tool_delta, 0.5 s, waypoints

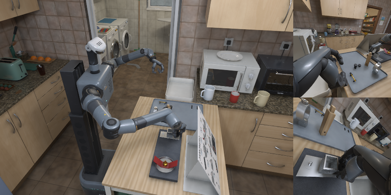R 200 951 956, -1 100 0, 61 1 79, 28, tips 16 24 124, 25 68 125, 6 68 124, -13 41 66. L 92 783 1501, -9 75 -65, -95 13 28, 12, tips 17 -26 108, 26 -66 109, 6 -44 74, -13 -40 66. Base. Camera 1005, 0 56 83, 100 0 0

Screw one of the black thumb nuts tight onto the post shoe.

R499502499499500406491t500508500i500494500m500500500r500499501 L499500500500500500499t500500500i500500500m500500500r500500499 B500500500
